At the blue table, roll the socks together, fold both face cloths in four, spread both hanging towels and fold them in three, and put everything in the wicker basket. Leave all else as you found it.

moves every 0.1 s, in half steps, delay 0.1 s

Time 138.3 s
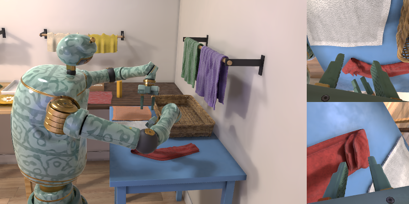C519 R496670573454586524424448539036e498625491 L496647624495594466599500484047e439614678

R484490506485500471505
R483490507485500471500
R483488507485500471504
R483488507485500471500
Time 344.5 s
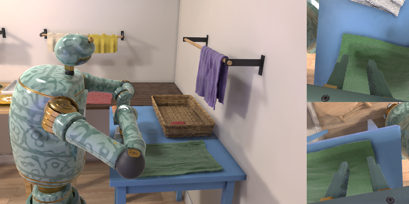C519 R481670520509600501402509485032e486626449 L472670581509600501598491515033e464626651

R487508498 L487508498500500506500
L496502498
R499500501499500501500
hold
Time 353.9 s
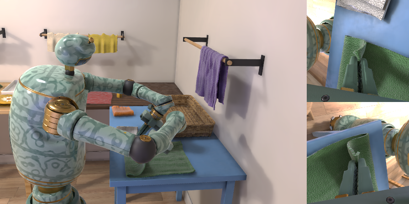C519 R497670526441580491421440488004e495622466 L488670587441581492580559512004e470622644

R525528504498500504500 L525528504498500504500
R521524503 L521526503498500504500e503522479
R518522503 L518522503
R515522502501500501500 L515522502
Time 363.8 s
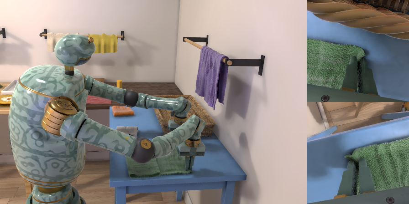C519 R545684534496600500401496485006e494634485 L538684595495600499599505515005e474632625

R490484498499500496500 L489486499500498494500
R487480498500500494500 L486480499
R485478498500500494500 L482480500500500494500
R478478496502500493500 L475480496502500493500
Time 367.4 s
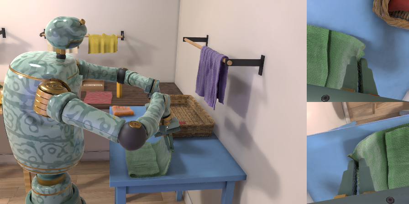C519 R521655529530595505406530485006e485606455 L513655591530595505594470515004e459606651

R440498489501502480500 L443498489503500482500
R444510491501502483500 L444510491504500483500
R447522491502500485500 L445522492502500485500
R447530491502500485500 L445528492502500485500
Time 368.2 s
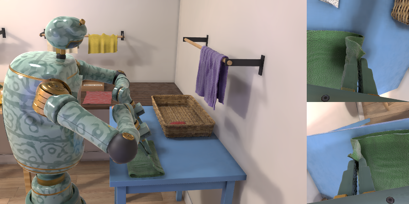C519 R499663525552585508416553487006e479615449 L491663587552585508584448513004e453615654

R462534493 L463532495502500496500
R465534494500500497500 L463534495502500496500
R469534495500500497500 L469532495
R472532495500500497500 L473530497500500497500
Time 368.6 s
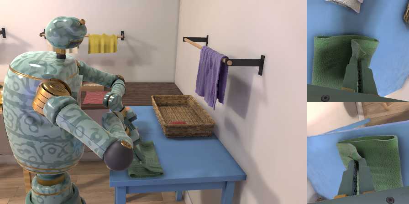C519 R491670524554584508417555487006e476621449 L483670586554584508583445512004e451621653

R476528497 L476528497
R479524497 L479524497
R483522496 L482522497
R483520496499500501500 L485520498500500503500
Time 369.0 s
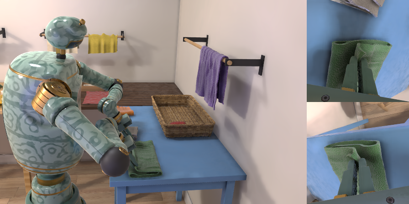C519 R487675524555583508418556487006e474625449 L479675585555583508582444512004e449624652

R486514496 L487516498
R490510498500500503500 L490510498
hold
hold
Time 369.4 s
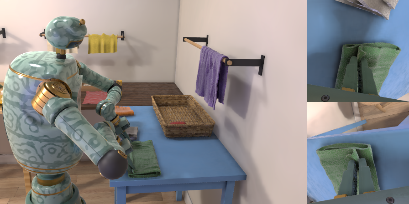C519 R484678523554584508417555487006e473627449 L476678585554584508583446512004e448627652

hold
R500498500500500500503 L501498501499500501510
R503498500500500503508 L501496501500500503509
R506496500 L501496501500500503500
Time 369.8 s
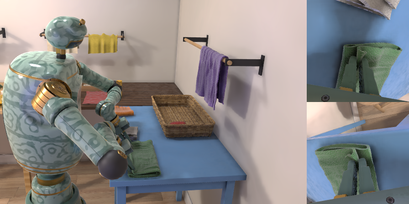C519 R484679523554584508417554487008e473627449 L476678585553584508583446513014e448626652

R506494500500500503506 L503494500500500503507
R503494500500500503500 L503494500500500503500
R503496500498500504500 L503496500498500504500
R500500500498500510500 L497500500498500510500
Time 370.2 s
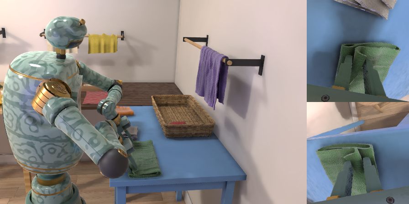C519 R485678523552585508416552487020e474626448 L477677585551585508584448513020e448625652

R496500501497500518500 L494500500497500518500
R492502499497500521500 L493502498496500522500
R492502499497500524500 L493502498497500524500
R492502499497500524500 L492502499499500523500
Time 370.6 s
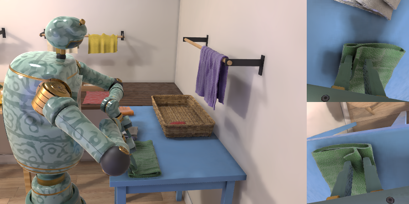C519 R484678523540591506410541486020e476623449 L476678584540592505591460514020e450622653

R493502498497500521500 L492502499497500521500
R490502498497500521500 L492502499496500522500
R489500499497500521500 L489502499496500522500
R486502499497500518500 L486502499497500518500
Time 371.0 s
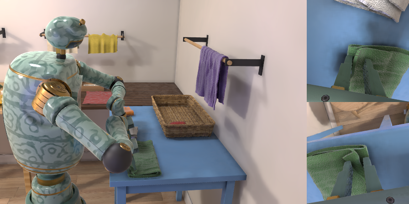C519 R482679523525597504404525485020e477620449 L474678584524597503596476515020e450620654

R482502497498500515500 L482502497499500514500
R475502496496500514500 L475502496498500513500
R472502495498500513500 L472502495498500513500
R475504496498500513500 L476504497498500513500
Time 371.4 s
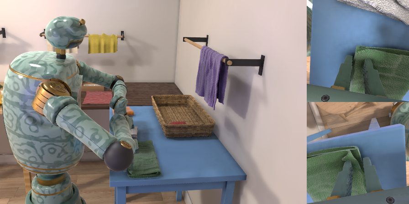C519 R478679522514599501402514485020e478619449 L470679584514599502598486515020e451619654

R482502497499500511507 L482500497498500513507
R492494499 L490492498
R500484500500500500507 L500484500500500500509
R503474500 L504476502
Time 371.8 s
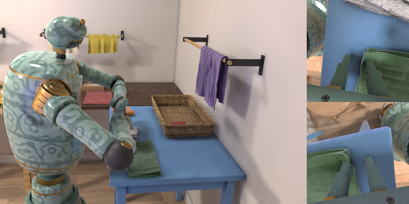C519 R475679522508600501401508485034e478618449 L467678583507600500599493515033e451618654

R506468500500500497506 L506468500502500496507
R506470500500500497500 L506470500
R504478499500500497500 L506478500502500496500
R503488500 L501488501
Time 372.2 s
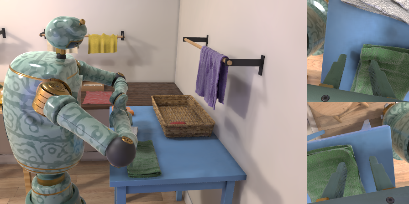C519 R477673522510599501402510485040e480615449 L468673583509600501598491515040e453614654

hold
hold
hold
R501506504500500497500 L504506496
R505512509502500496500 L509514492500500497500
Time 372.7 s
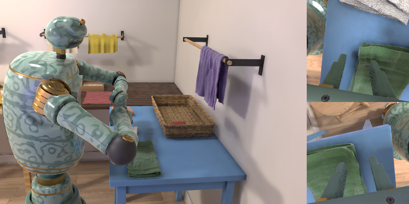C519 R477672522510599501402510485040e480614449 L468672584510599502598490515040e453614654

R510522515500500494500 L515524487500500494500
R513530521500500494500 L521532481500500494500
R516534524 L521534479500500494500
R514532522502500496500 L522532480500500494500
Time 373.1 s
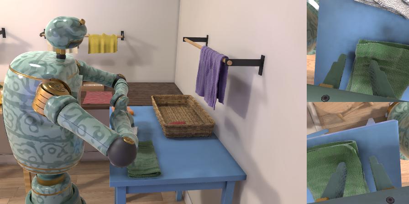C519 R479678525514599502402514485040e480619453 L472678580513599502598487515040e454619650

R512524516500500494500 L518526484500500494500
R508516512500500494500 L512518489
R504508507 L506510495500500497500
R500502503501500499500 L501502499
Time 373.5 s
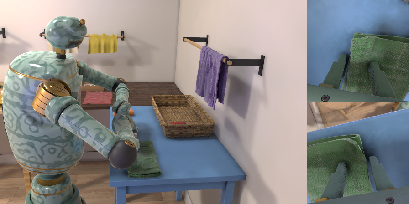C519 R482682528517599502403517485040e480622456 L475682578516599503598484515040e455622647

hold
hold
R500500500
R500502500 L500502500
R500504500
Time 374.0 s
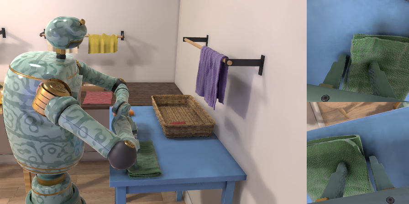C519 R482683529517598502403518485040e480622456 L476683577517599503597483515040e455622647

L500502500
R500502500500500500494 L500502500500500500493
R503502500 L503502500
R506502500500500500493 L506502500500500500487
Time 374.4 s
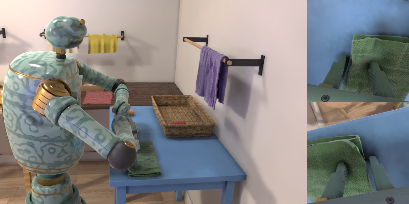C519 R482683529518598502403518485034e479622456 L476683578517599503597483515040e455622647

R507500502 L508502501
R507502502500500500490 L508502501500500500480
R507502502500500500490 L507500502
R506504500500500500493 L506502500499500501490
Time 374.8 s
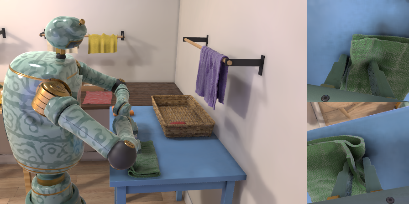C519 R483683529518598502403518485019e480622456 L477683578517598503597482515021e455622647

R508502501 L506504500
R507504499499500501493 L506504500500500500493
R508504501499500501493 L507504502
R508504501 L508504503
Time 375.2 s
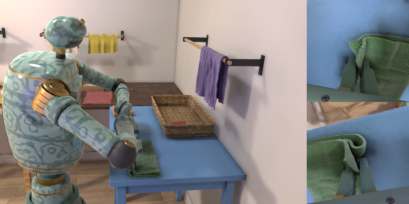C519 R484683529518598502403518485009e480622456 L478683578517598502597483515009e455622647

R510504499 L510504502
R510504499 L510504502
hold
R503502500
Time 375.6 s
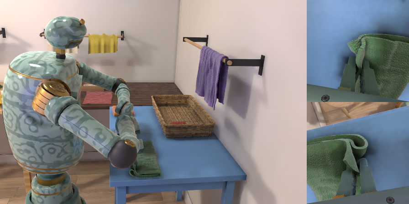C519 R486683530517598502403518485008e480622456 L480683578517598502597483515009e455622647

R501504499500500500500
R501504499
hold
hold
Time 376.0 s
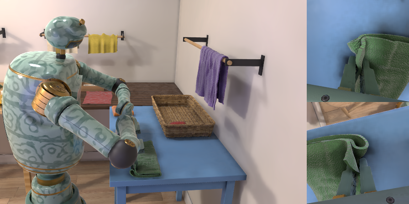C519 R486683530518598502403518485008e480622456 L480683578517598502597483515009e455622647

hold
R503496500 L503496503501500501500
R504488499500500503500 L505486503
R507476499 L507474502500500503500
R508464501500500503500 L508464501500500503500
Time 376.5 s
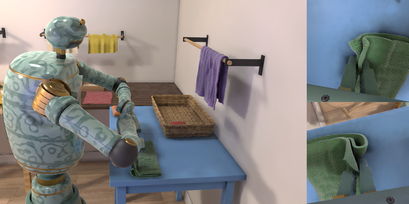C519 R487681529516599502403516485008e481621456 L481681578516599502597483515008e456621647

R510456502 L510456502500500503500
R508458501500500503500 L510458502
R506468500 L507468502501500504500
R504476502500500503500 L503476500
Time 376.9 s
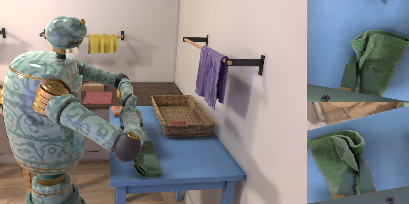C519 R489672530514599502402515485007e483614456 L483672579514599502598486515008e459613647

hold
L500496500
hold
hold
hold
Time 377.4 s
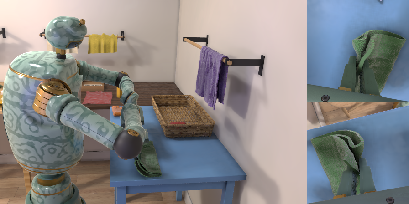C519 R489671530514599502402514485007e484613456 L483670579513599502598487515008e459612647

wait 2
R500496500 L500498500
R504490502500500497500 L504490502500500497500
R510480502500500494500 L510480502500500494500
R518468503502500493500 L518468503502500493500
R525454504502500493500 L525456504502500493500
